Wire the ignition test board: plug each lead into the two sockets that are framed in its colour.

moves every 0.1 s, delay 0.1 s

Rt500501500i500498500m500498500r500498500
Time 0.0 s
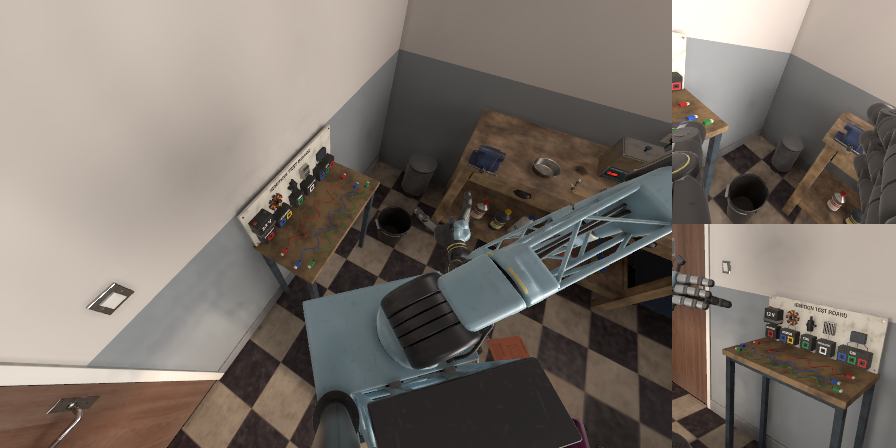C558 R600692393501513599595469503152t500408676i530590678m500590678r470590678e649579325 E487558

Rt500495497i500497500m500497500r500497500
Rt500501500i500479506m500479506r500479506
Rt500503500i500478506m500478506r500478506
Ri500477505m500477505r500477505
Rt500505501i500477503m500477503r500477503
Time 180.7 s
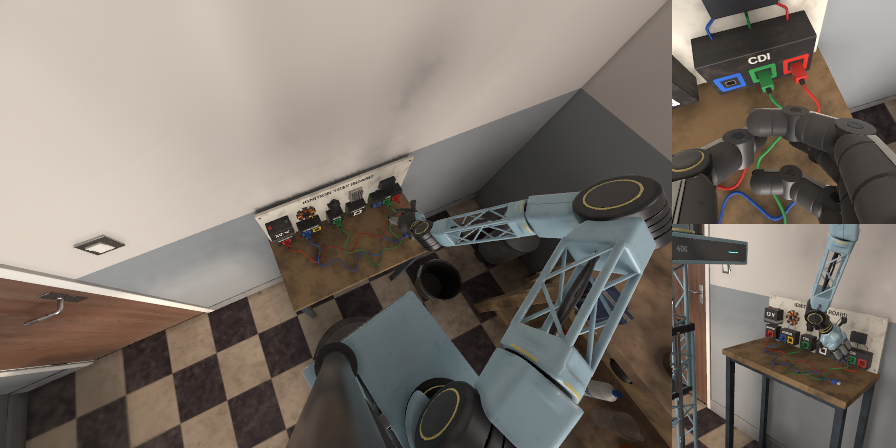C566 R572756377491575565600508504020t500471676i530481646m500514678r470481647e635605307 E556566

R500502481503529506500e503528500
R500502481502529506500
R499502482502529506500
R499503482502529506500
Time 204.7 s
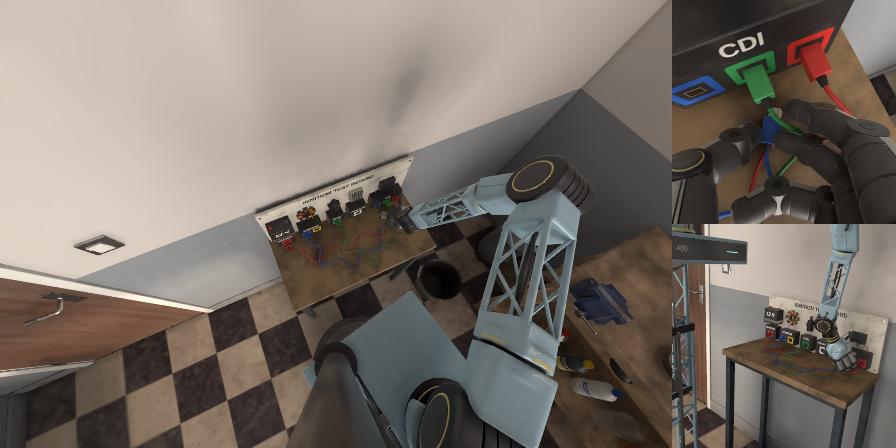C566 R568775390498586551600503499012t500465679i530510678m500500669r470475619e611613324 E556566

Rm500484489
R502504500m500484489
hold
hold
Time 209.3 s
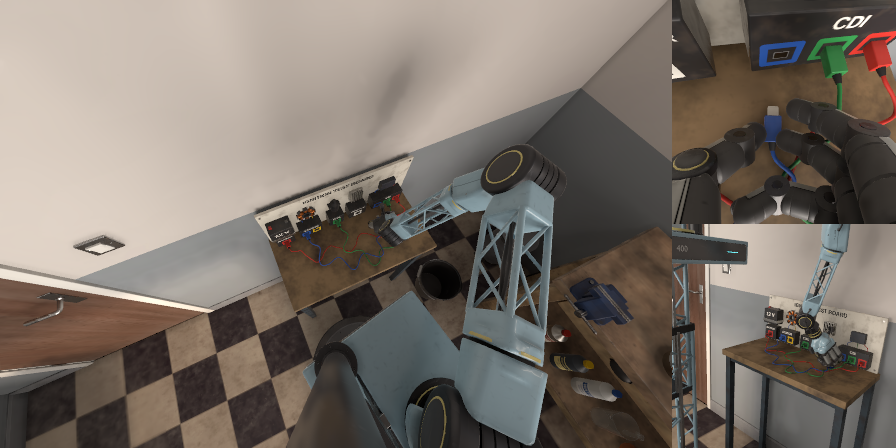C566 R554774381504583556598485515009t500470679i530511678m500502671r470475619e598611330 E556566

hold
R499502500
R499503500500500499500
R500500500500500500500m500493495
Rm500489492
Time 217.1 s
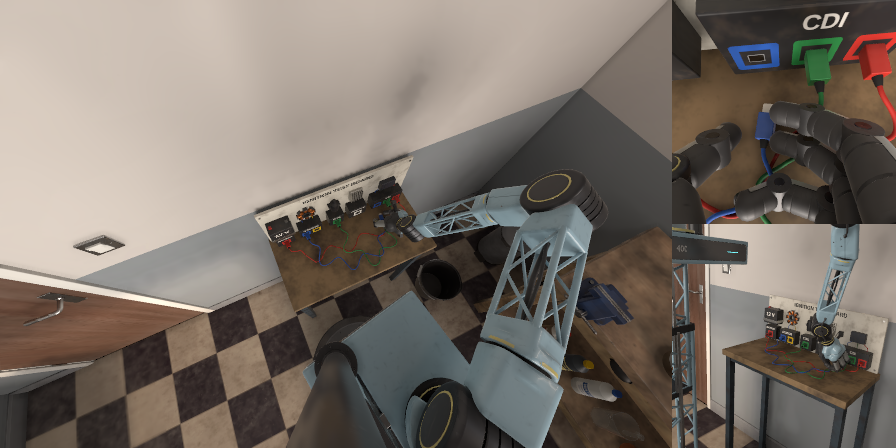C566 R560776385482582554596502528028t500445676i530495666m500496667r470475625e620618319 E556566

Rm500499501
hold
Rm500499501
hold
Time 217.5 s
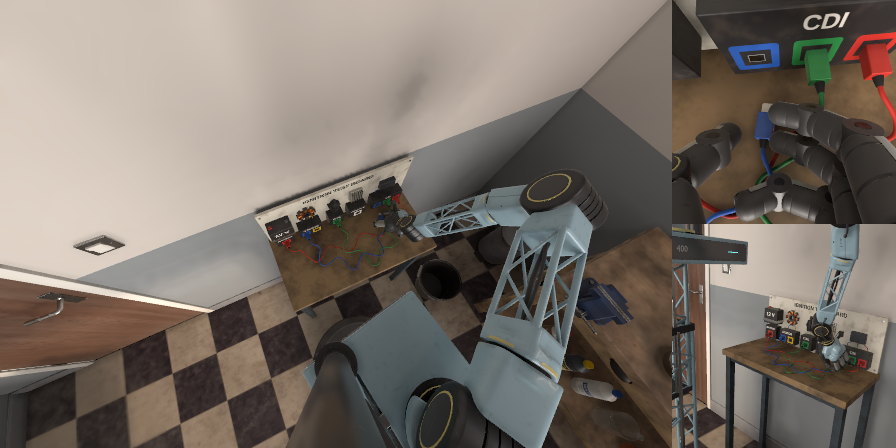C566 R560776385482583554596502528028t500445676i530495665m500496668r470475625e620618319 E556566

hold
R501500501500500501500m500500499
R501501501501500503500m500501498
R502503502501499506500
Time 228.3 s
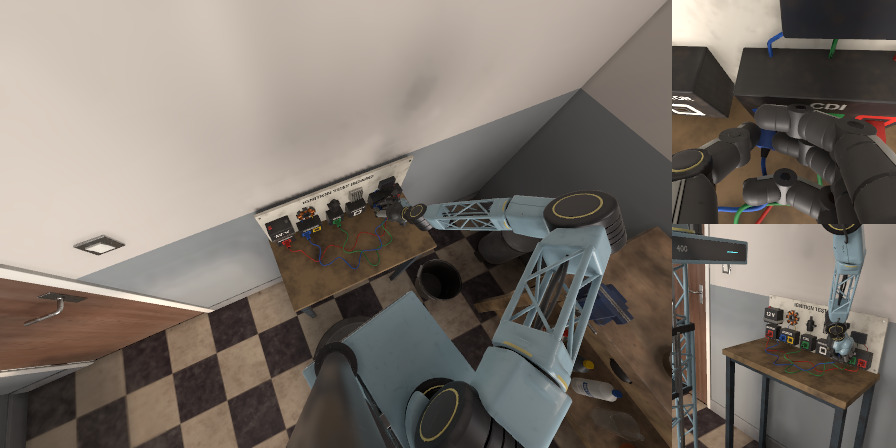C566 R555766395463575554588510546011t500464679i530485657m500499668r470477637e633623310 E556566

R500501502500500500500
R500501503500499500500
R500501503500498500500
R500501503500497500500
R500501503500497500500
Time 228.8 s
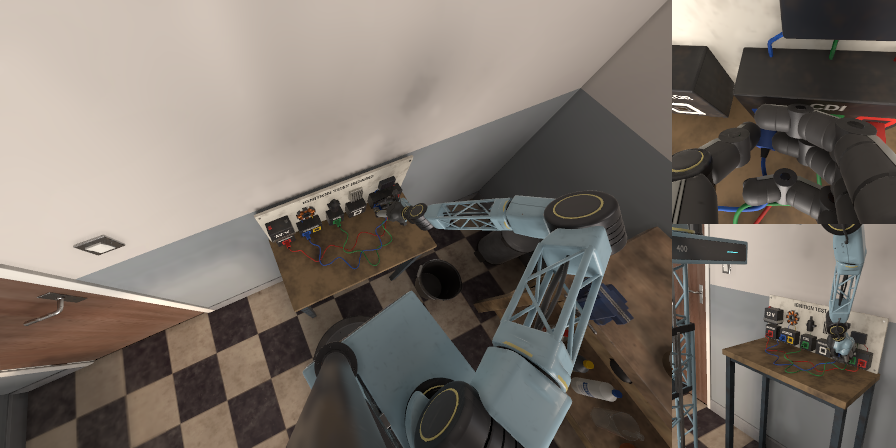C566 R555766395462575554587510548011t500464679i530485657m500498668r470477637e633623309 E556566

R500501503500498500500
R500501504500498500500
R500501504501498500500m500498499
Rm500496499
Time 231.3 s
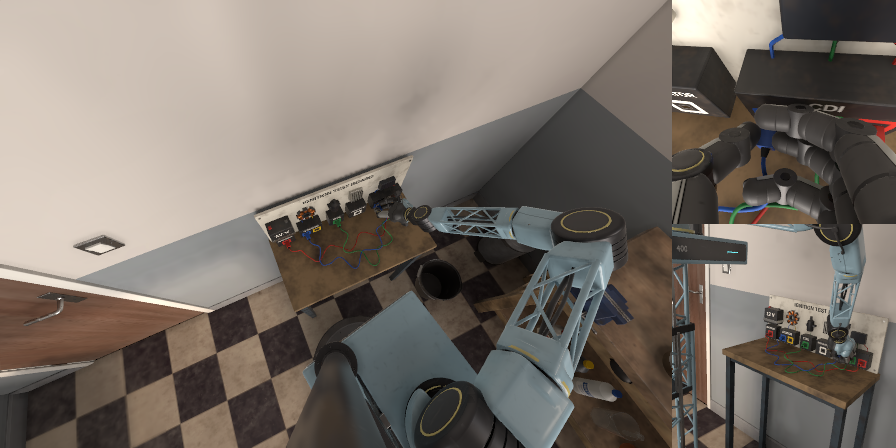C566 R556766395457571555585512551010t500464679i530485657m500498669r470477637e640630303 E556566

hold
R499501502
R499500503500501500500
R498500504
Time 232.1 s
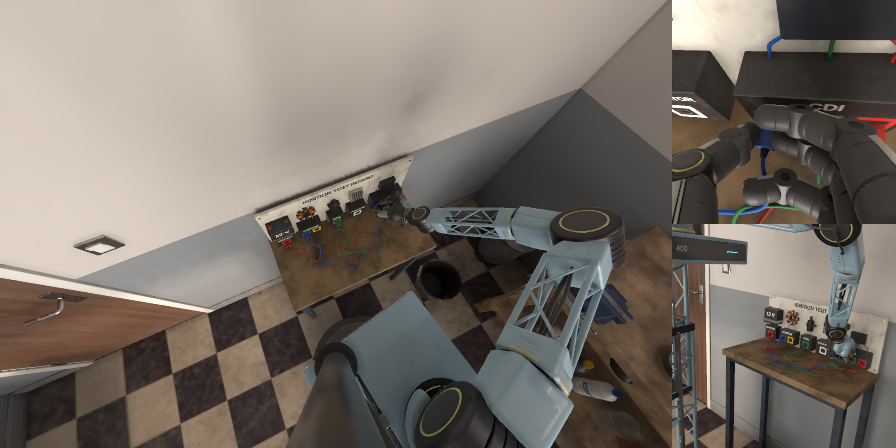C566 R555766395459571557587512548010t500464679i530485657m500498669r470477637e639630304 E556566

hold
hold
hold
hold
hold
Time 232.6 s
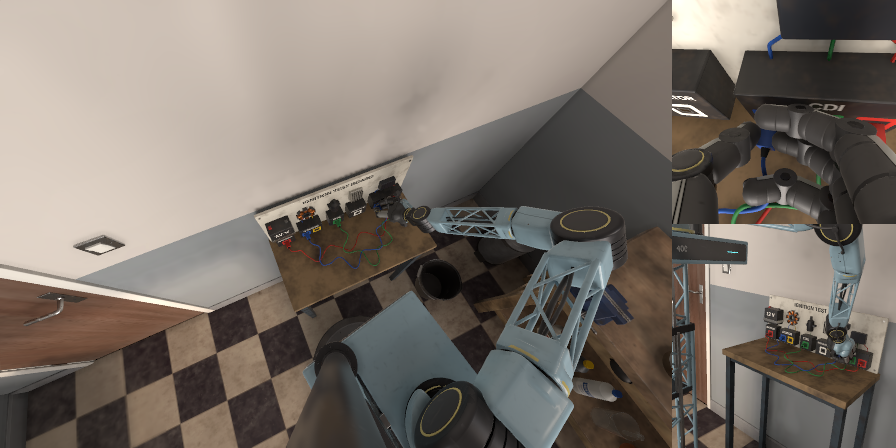C566 R555766395458571556587512548011t500464679i530485657m500498669r470477637e639630303 E556566

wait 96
R500501501500501500500
R499501502
hold
R499501503
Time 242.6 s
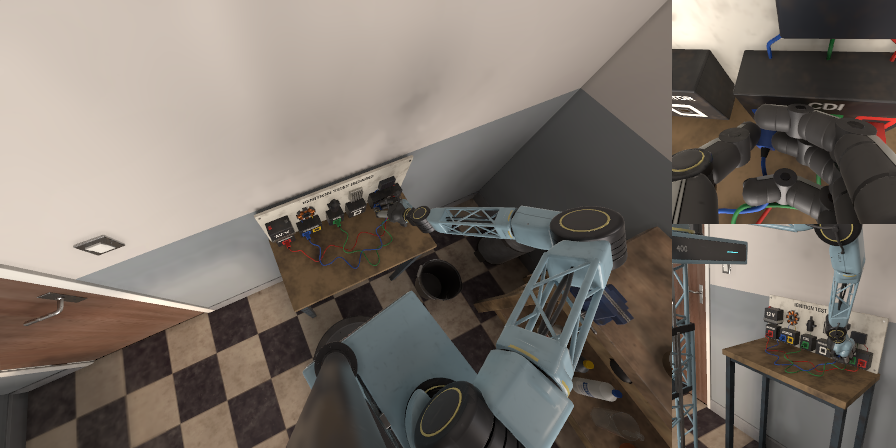C566 R555766395459571556587512548010t500464679i530485657m500498669r470477637e639630304 E556566

R499501504
R498501505
R498501506
R498502506
R500501500
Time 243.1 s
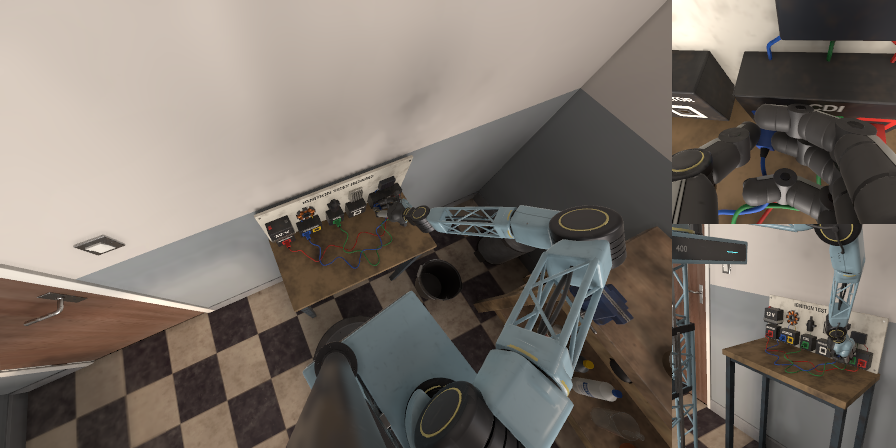C566 R555766396459571556587512548010t500464679i530485657m500498669r470477637e639630304 E556566

hold
R500501500
hold
hold
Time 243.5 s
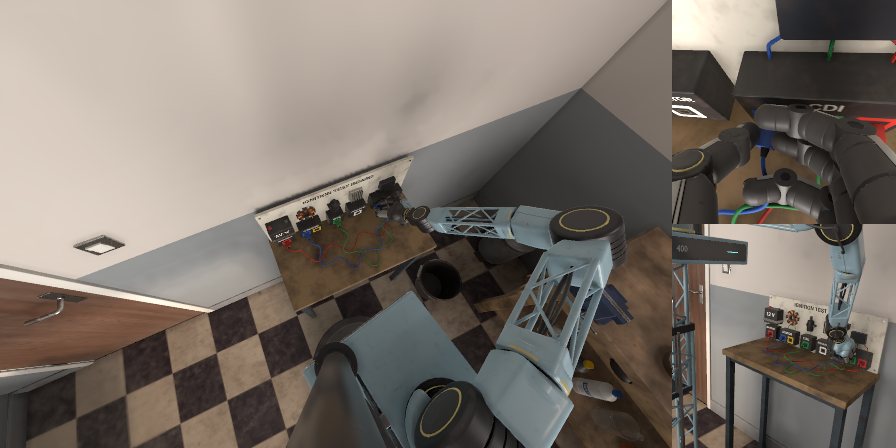C566 R555766395459571557587512548011t500464679i530485657m500498669r470477637e639630304 E556566

hold
Rt500496500i500497494m500509506r500502506
Rt500494500m500512507
Rt500493499i500497493m500515507
Ri500498494m500517507
Rt500501500i500498495m500518507
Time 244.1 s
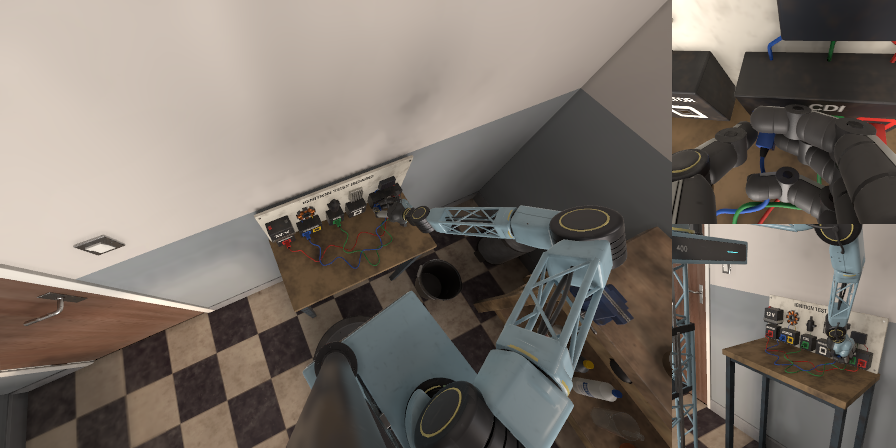C566 R555766395459571557587512548019t500459679i530482651m500502673r470479642e639630304 E556566

Rt500503500i500499496m500517506
Rt500504500m500516506
Rt500503500m500512505
Rm500508504
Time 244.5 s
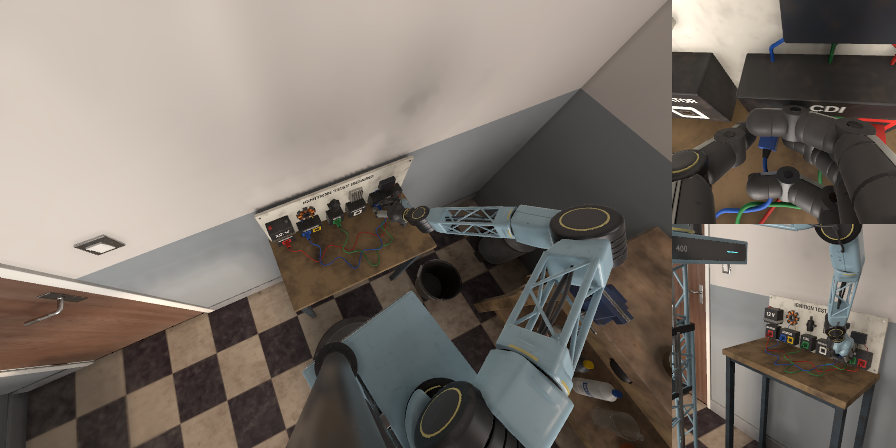C566 R555766395459571557587512548025t500460679i530480645m500508676r470479643e639629304 E556566

Rm500505503
Rm500502503
R501504501500500501500m500501502
Rm500500501
hold
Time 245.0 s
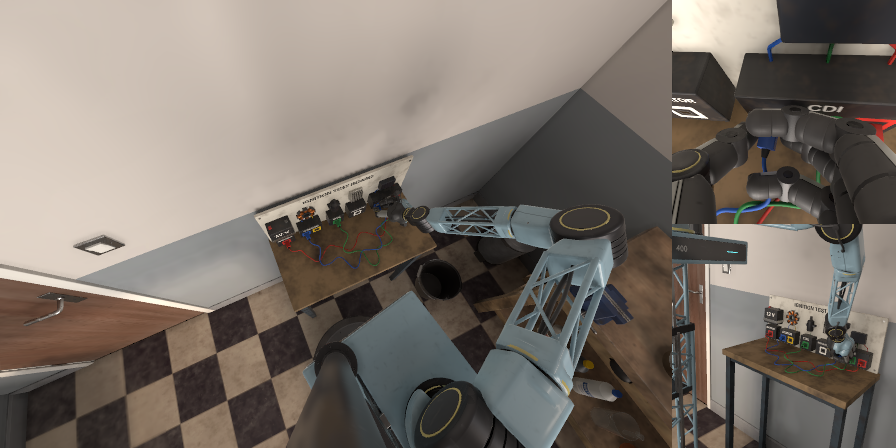C566 R555766395460571557587511547021t500462679i530480645m500506677r470479643e639629304 E556566

R500503500m500501499
R501503497499500499500m500503499
R501502493499501498500m500504498
R499502488498502494500m500506499
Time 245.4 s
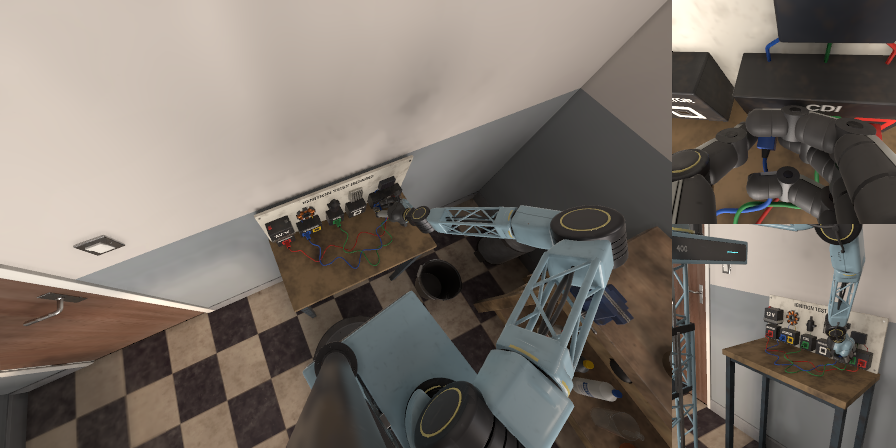C566 R556766395460571557587511547019t500462679i530480645m500504675r470479643e639629304 E556566

R497502485497503491500m500505501
R495502486497503490500t500503499m500501502
R496503489498503492500t500505498
R498502494499502495500t500506498
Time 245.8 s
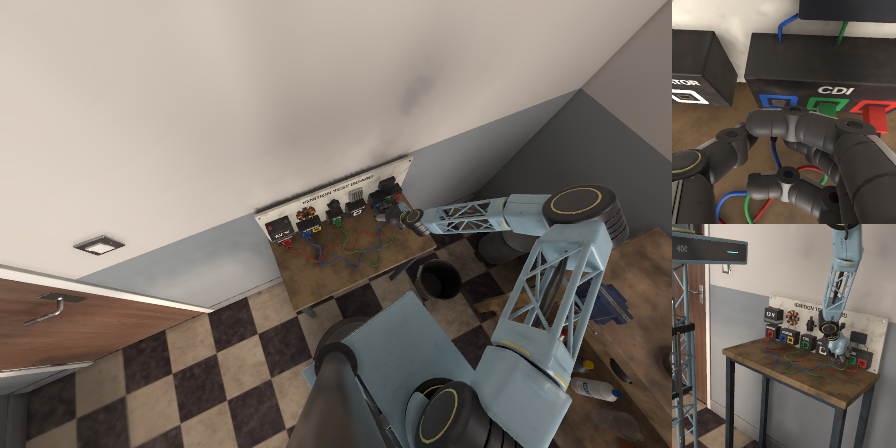C566 R555767390469577557590503544024t500462679i530480645m500510675r470479643e630619312 E556566

R500500497t500505498
hold
Rt500502499
hold
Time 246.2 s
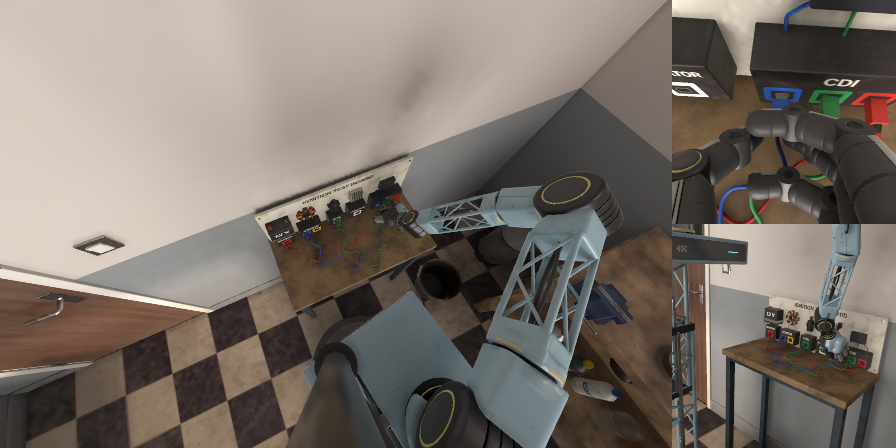C566 R555767388474578557591500542018t500467676i530480645m500509676r470479643e625615316 E556566

hold
Rt500512500
Rt500519500
hold
hold
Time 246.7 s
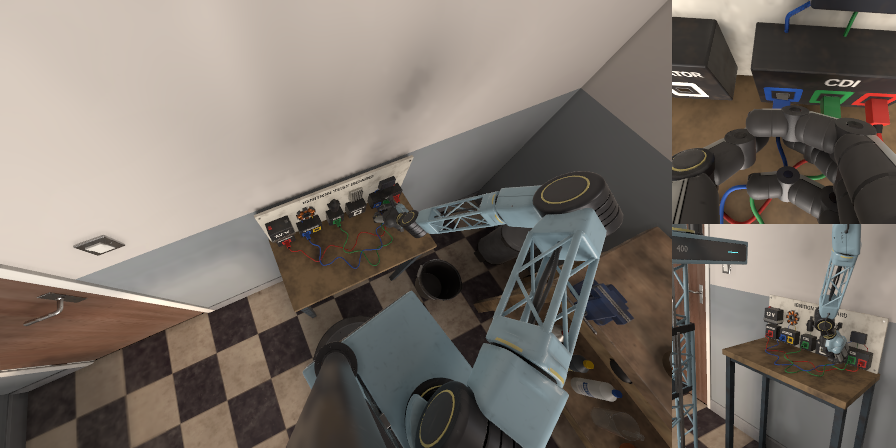C566 R555767388474578556591500542009t500476676i530480645m500509676r470479643e625615316 E556566

Rt500506499
R500500500t500508498m500498500
Rt500510497m500496500
Rt500512496m500495500
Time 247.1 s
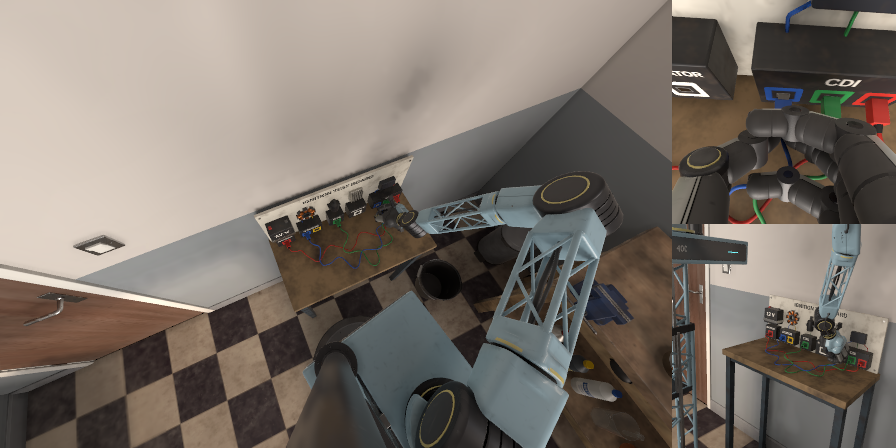C566 R555767388474578556591500543002t500485677i530480645m500510677r470479643e625615316 E556566

Rt500512496m500492499
Rm500490497
Rt500509496m500487495
hold
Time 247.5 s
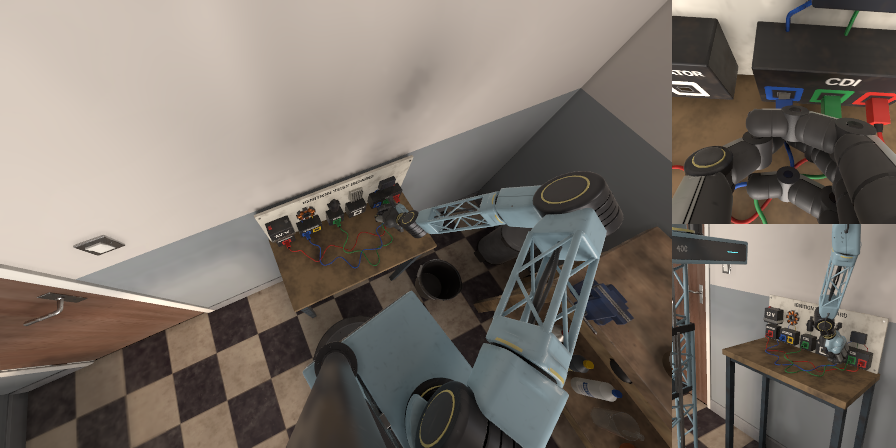C566 R555767388474578556591500543000t500489676i530480645m500511679r470479643e625615316 E556566

hold
R499500502
R498500504
R498500506
R497499508500500500500t500497500m500496497
R496499509t500496500m500495496
R496499511t500495500m500495496
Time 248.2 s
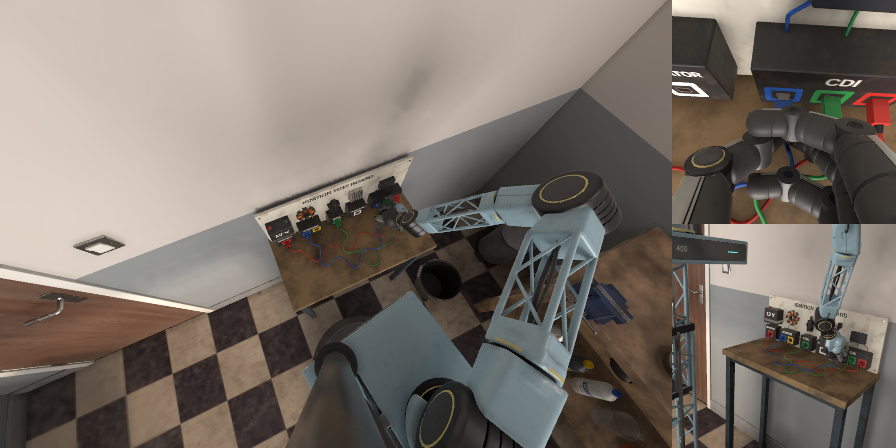C566 R554767389474579556591500543000t500489676i530480645m500511679r470479643e624615317 E556566

R496500511t500495500m500493495
R495500513t500496501m500491495
R494500514t500498502m500491496
R494500514
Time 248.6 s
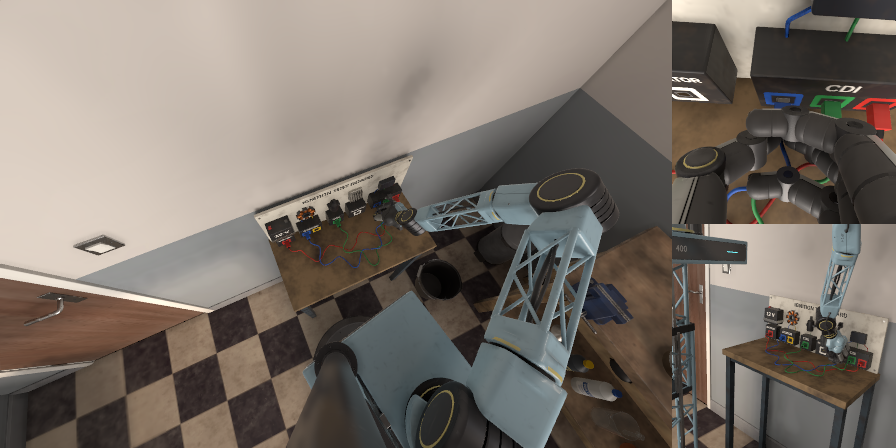C565 R553767391473579556590500543001t500484675i530480645m500509675r470479643e622615318 E556566

R495501513t500505501m500499502
R494501516t500509501m500498502
R493501518t500512501m500495502
R493502520t500513500m500493501
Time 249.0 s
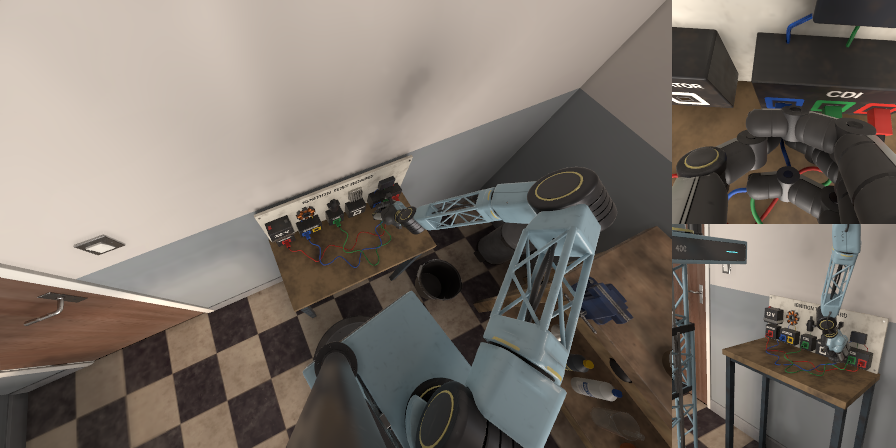C565 R553767392473579555590501543001t500486675i530480645m500510677r470479643e621614319 E556566

R501503503500500500500t500513499m500490499
Rm500487497
hold
Rt500511497m500497496
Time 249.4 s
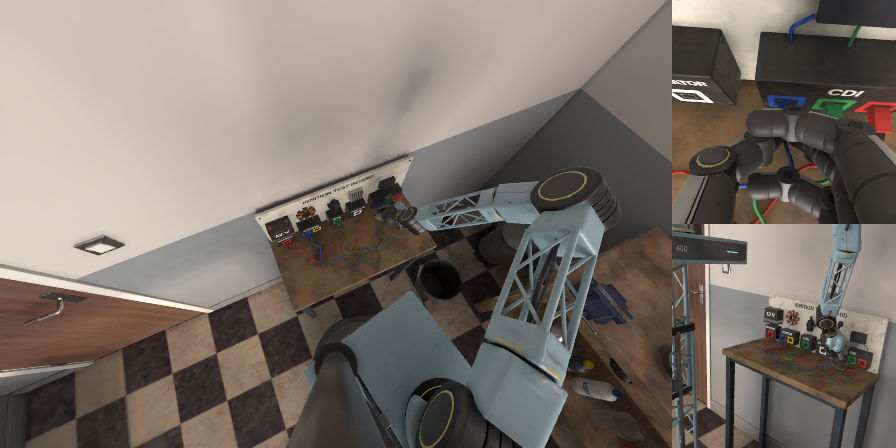C566 R553766390473579555590501544000t500489679i530480645m500512680r470479643e623614317 E556566

R500504506t500512497m500498496
Rt500512498m500498497
R504503505501502499500m500491495
R505504504502503499500t500510498m500484493
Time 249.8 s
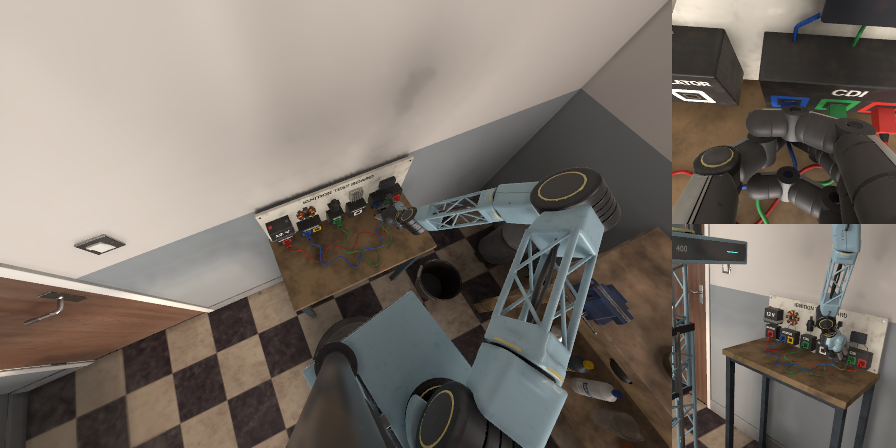C566 R553766390473579555590501544000t500492679i530480645m500516679r470479643e623614318 E556566

R505504503t500511497m500481491
hold
Rm500489497
R503505504t500513497m500486497
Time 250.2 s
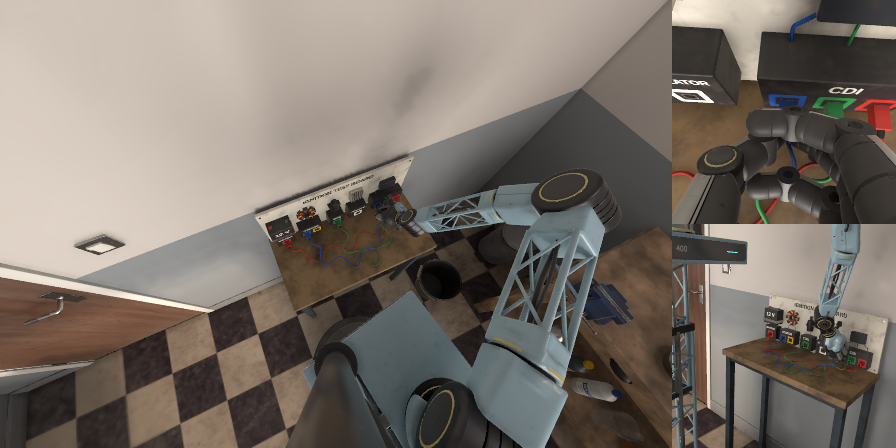C566 R553766390474578556591500542000t500491681i530480645m500514678r470479643e623614317 E556566

hold
Rt500483500m500489496
R502505505t500488498m500491495
Rt500488497m500496496
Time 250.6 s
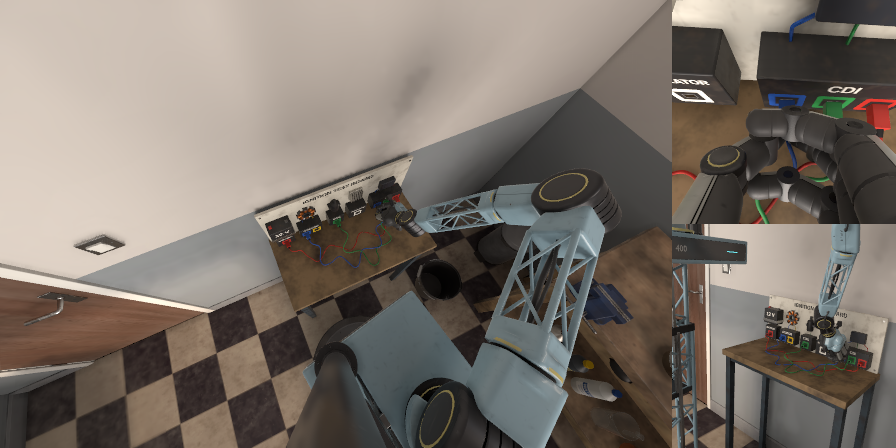C565 R553766390474578557591500542000t500490681i530480645m500513679r470479643e623614317 E556566

Rt500488496m500503497
Rt500484498m500510500
R499501500t500483501m500515503
Rt500495503m500518506
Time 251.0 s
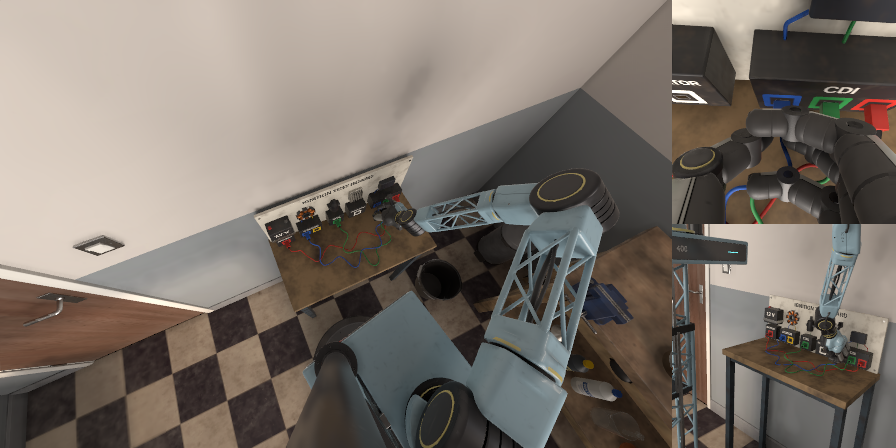C566 R554767390475578557591500542012t500475678i530480645m500510674r470479643e623615317 E556566

Rt500503502m500508504
Rt500506499m500497501
Rt500504497m500491499
Rm500492499
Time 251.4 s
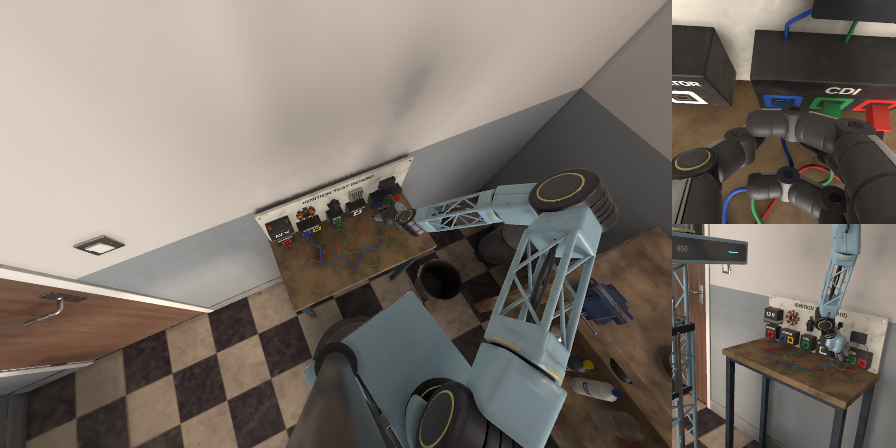C566 R554767390475578557591500541029t500470680i530480645m500523679r470479643e623615317 E556566

hold
Rt500499498
hold
hold
R501500500
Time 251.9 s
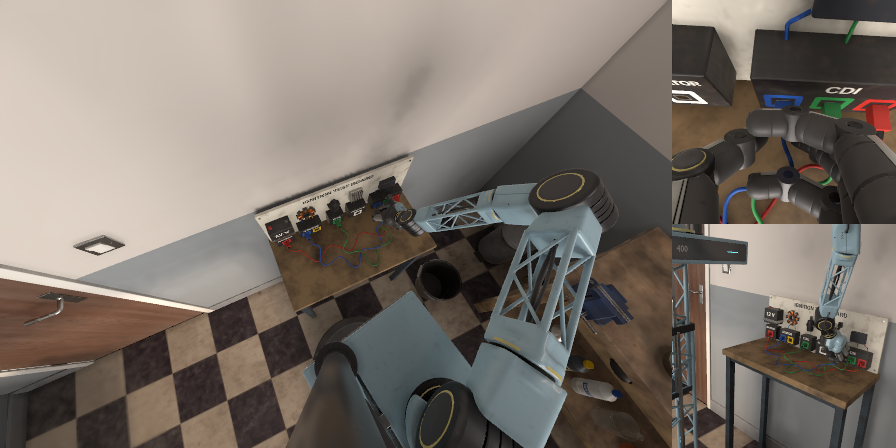C566 R554767390475578557591500541020t500471676i530480645m500515678r470479643e623615317 E556566

hold
hold
hold
R501497498
R502493495
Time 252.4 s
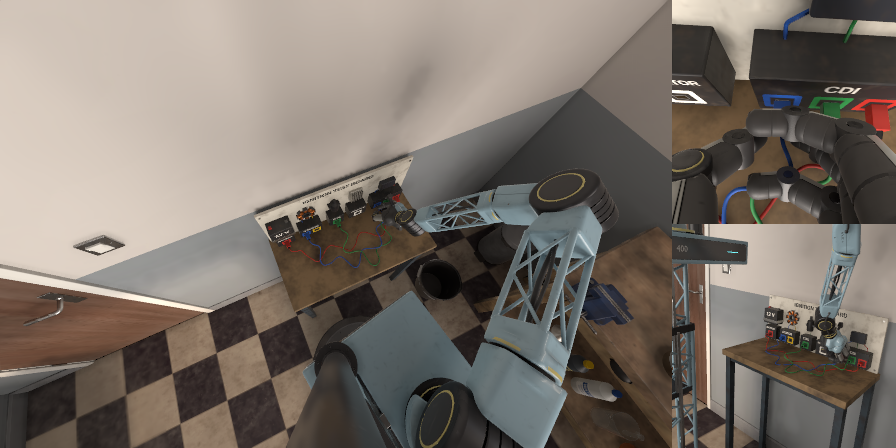C566 R554767390475578557591500541020t500471676i530480645m500515678r470479643e623615317 E556566

R503487488
R504480481499500499500
R502474470497500498500
R500468462495499498500
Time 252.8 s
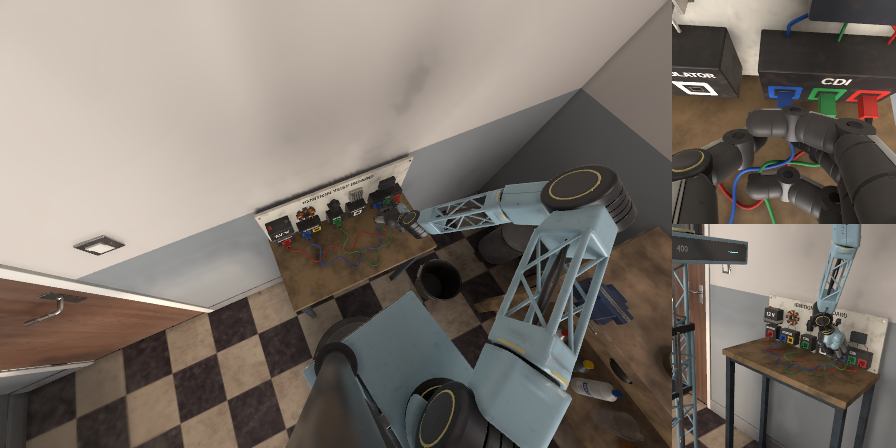C566 R555761384475579556591499541020t500471676i530480645m500515678r470479643e624610315 E556566

R497466454493499497500
R496464451492499497500
R494467453492500497500
R496472459493500497500
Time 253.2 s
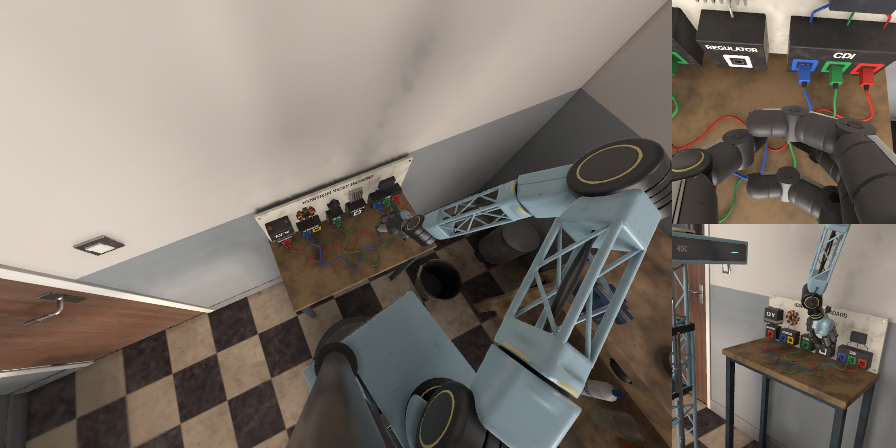C566 R554747366478585549591499542020t500471676i530480645m500515678r470479643e621589314 E556566

R497480471495499498500
R498487482496499499500
R499494491
hold
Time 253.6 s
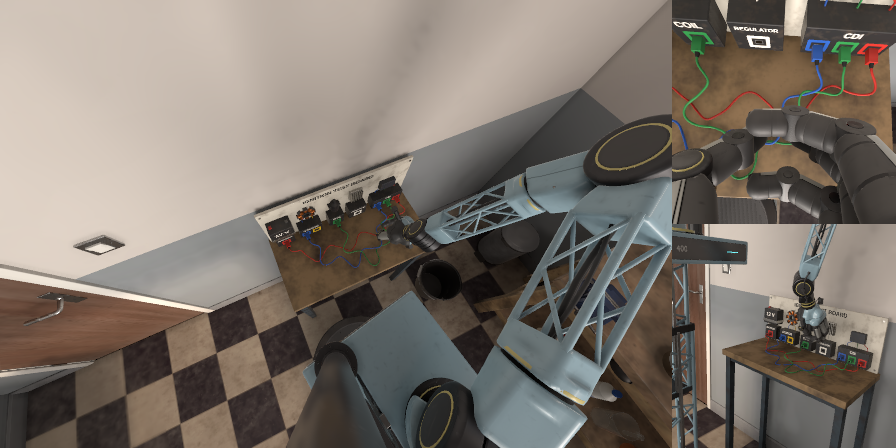C566 R553740355480588543590500543020t500471676i530480645m500515678r470479643e616576312 E556566

hold
hold
Rt500486500i500505508m500511500r500506509
Rt500469502i500513512m500512501r500513513
Rt500468501i500513512m500520504r500513512
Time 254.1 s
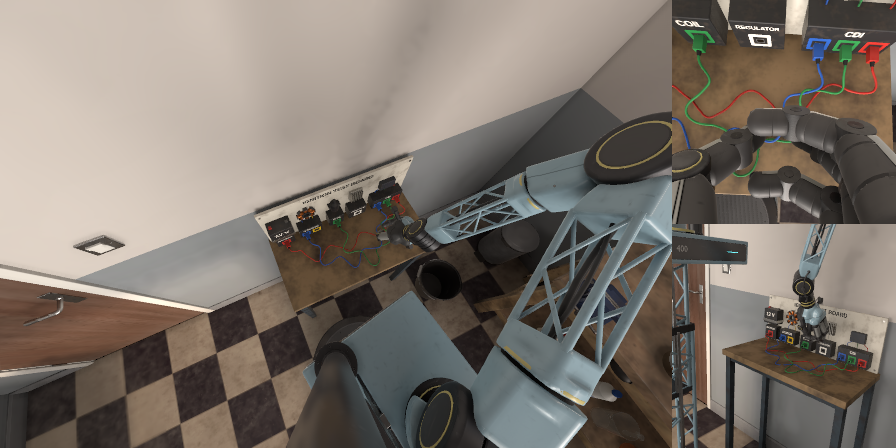C566 R553740354480588543590500543030t500466676i530483649m500519678r470482647e615574311 E556566

Rt500470499i500514511m500520503r500514511
Rt500478498i500515510m500521502r500515510
Ri500516510m500519501r500516510
Ri500517509m500518500r500516509
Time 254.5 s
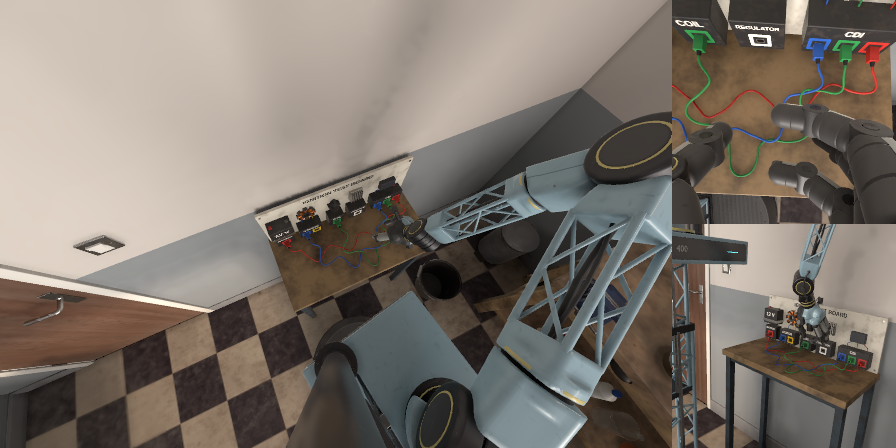C566 R553740354480588543590500543086t500433676i530500663m500542682r470499661e615574311 E556566

Ri500517508m500517498r500517508
Ri500518507m500515497r500518507
Ri500519506m500514497r500518507
Ri500519505m500510497r500519505
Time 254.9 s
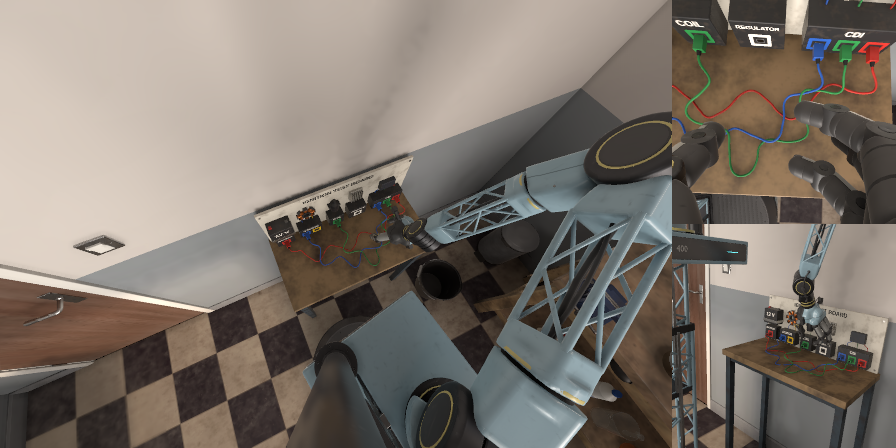C566 R553740354480588543590500543111t500428676i530521673m500562680r470519671e615574311 E556566

Ri500520504r500519504
Rt500515500i500494502m500489499r500494502
Rt500537500i500481495m500479501r500481494
Ri500481495m500482502r500481495
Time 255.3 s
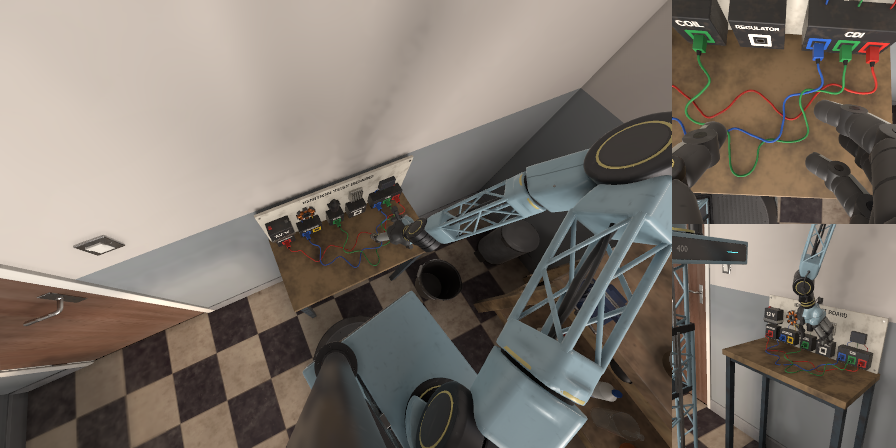C566 R553740354480588543590500543107t500433676i530533678m500564678r470531676e615574311 E556566

Rt500528500i500481494m500485502r500482494
Rt500514499i500482492m500486501r500483492
Ri500483492m500485501r500483492
Ri500483490m500485500r500484490
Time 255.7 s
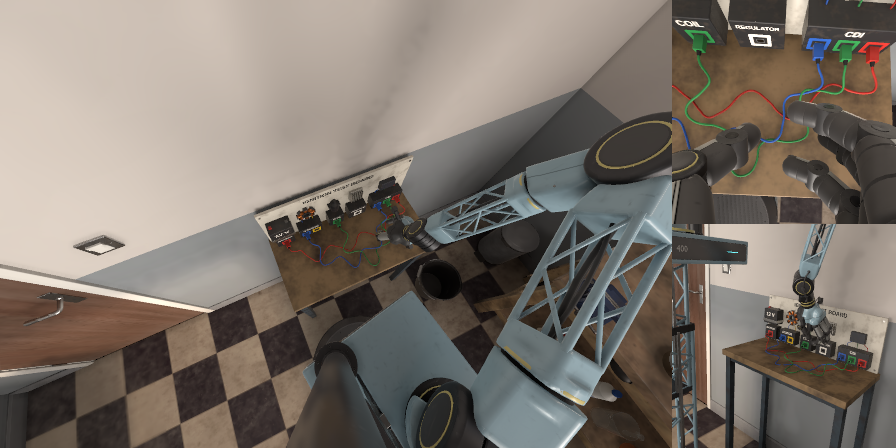C566 R553740354480588543590500543055t500465676i530508669m500543680r470507667e615574311 E556566

Ri500484490m500486500r500485490
Ri500485489m500485499r500485489
Ri500486488m500486498r500486488
Ri500490490m500486498r500491491
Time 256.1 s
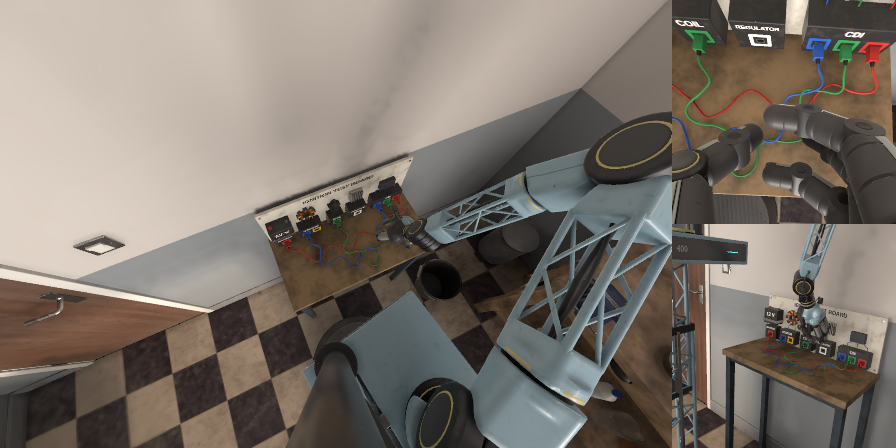C566 R553740354480588543590500543036t500467676i530490657m500526680r470489655e615574311 E556566

Ri500493491r500495494
Ri500496493
R500501500i500498496
R501503505501500500500
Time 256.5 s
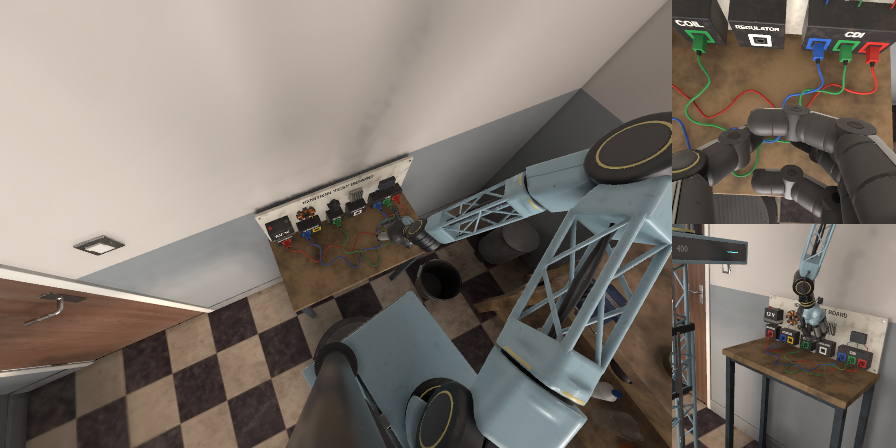C566 R553740354480588543590500543024t500467676i530481646m500515678r470482648e615574311 E556566

R502507512502500501500
R504514524504500502500
R506519533505500502500
R506523539506500503500
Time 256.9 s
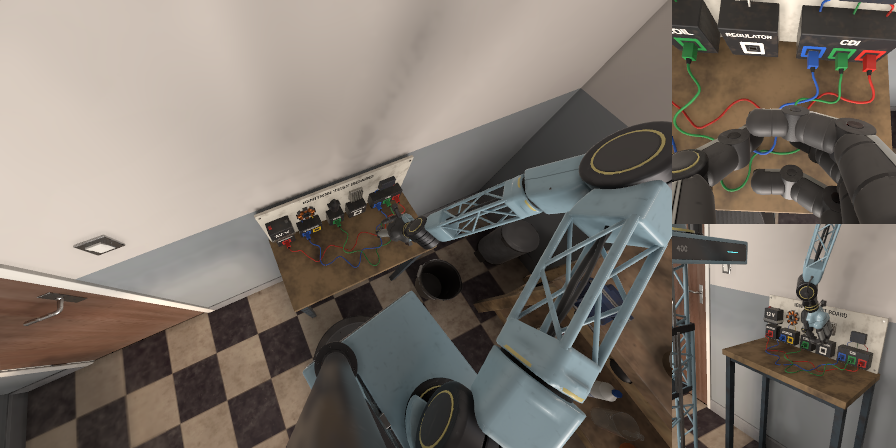C566 R555744361479586546590500543024t500467676i530481645m500514678r470482648e618579312 E556566

R505524541507500503500
R505524539507500503500
R505523536507500503500
R501523530
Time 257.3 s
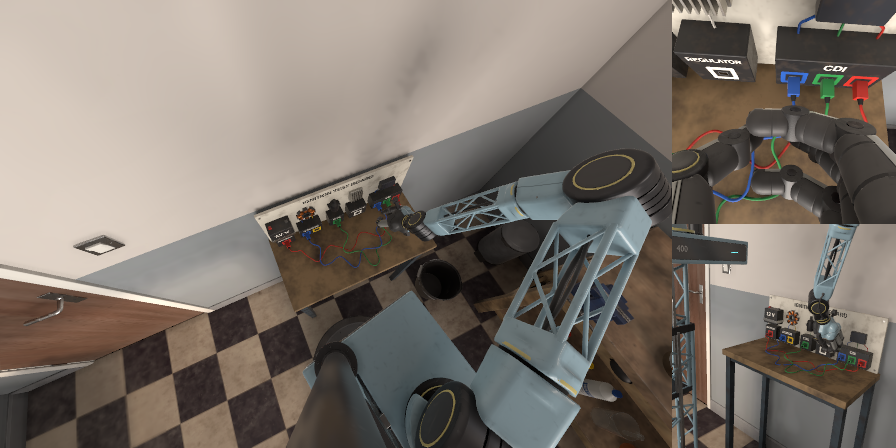C566 R556753378475581553590500543024t500467676i530481645m500514678r470482648e624595313 E556566

R498523523503501501500
R495520517
R495518512
R496514508
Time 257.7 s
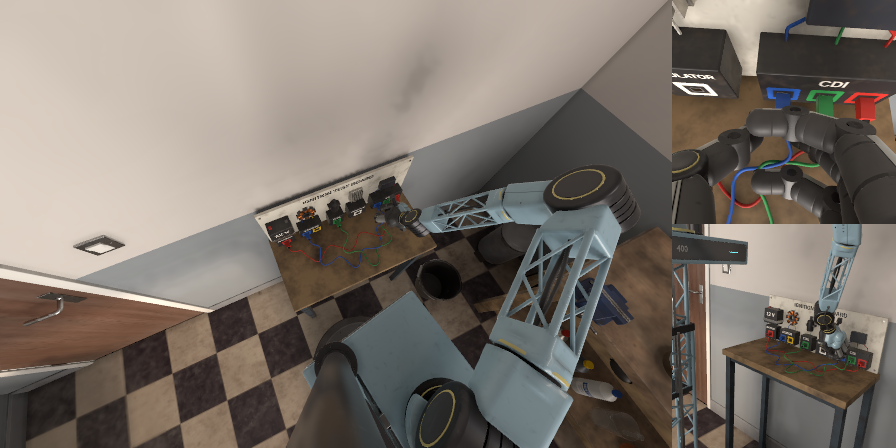C566 R556762387474579555591500542024t500467676i530481645m500514678r470482648e625609315 E556566

R497512505
R498508504
R499504502
R500501501
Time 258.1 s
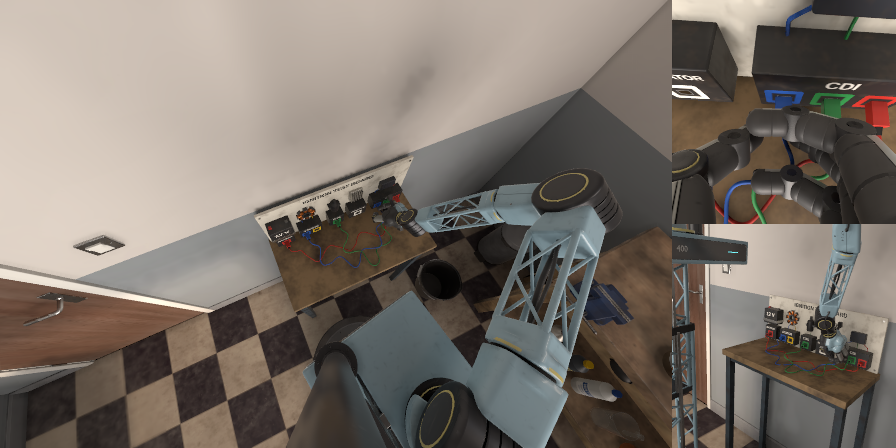C566 R554767389474579556591500542024t500467676i530481645m500514678r470482648e623614317 E556566

hold
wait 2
Rt500518501m500494499
hold
Rt500518500
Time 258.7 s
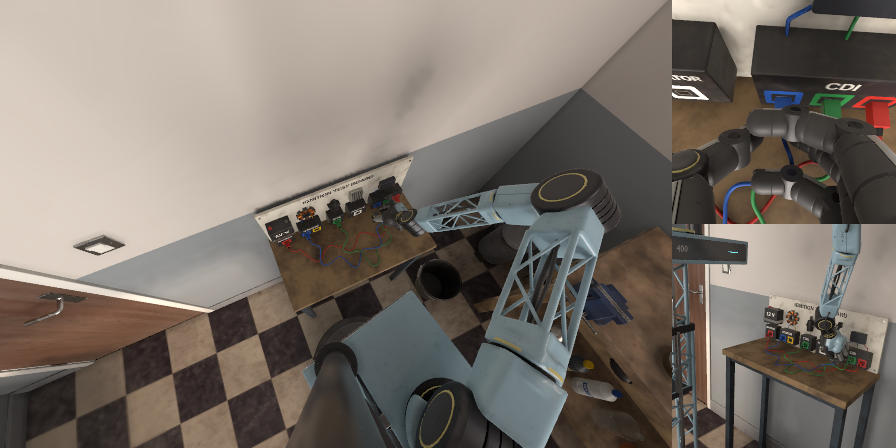C566 R554767389474579556591499542021t500469676i530481645m500514678r470482648e623614317 E556566

hold
hold
Rt500506499
Rt500509497
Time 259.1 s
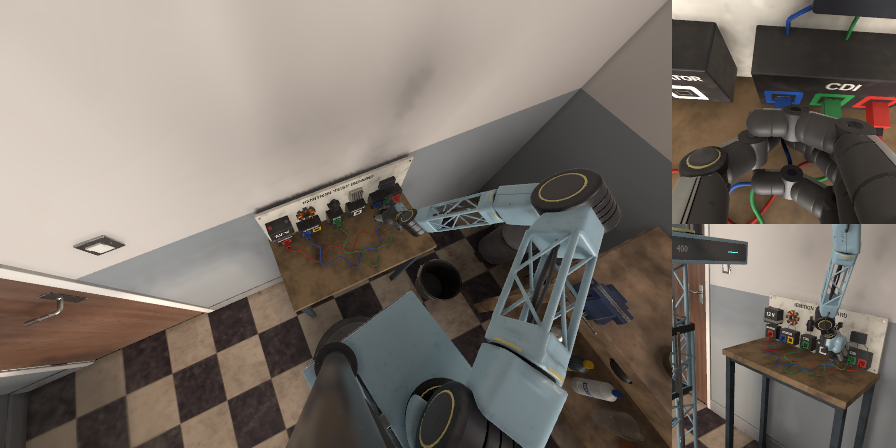C566 R554767389474579556591499542002t500484677i530481645m500510677r470482648e623614317 E556566

Rt500511496
Rt500512495
Rm500495498
Rt500511494m500492497
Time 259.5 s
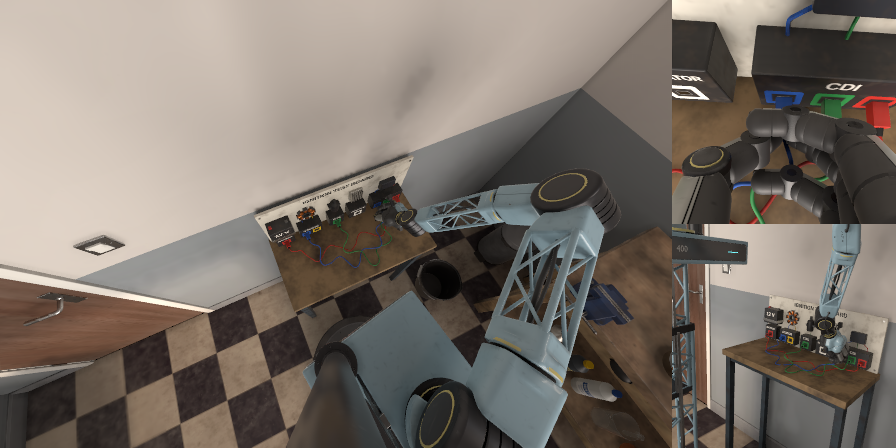C566 R554767389474579556591500542001t500487676i530481645m500511677r470482648e623614317 E556566

Rt500511493m500490496
Rm500487496
R500499501t500511493m500485495
R499499503t500512493m500485495
R498499504
